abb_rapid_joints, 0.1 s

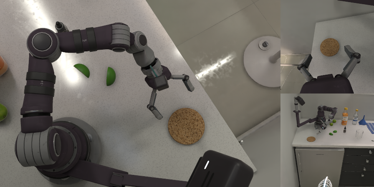R joints -20 84 -83 95 -40 40 -59, 174 -239 1010, -44 -65 -62, -83 56 0, 92. Camera 24 -191 1719, 21 6 -98, 25 -97 0
MoveAbsJ [-20.2,84.1,-82.5,95.1,-39.8,40.3,-58.5], vmax, fine, tool0;
g_MoveTo 92.0;

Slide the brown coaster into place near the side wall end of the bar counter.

Stop;
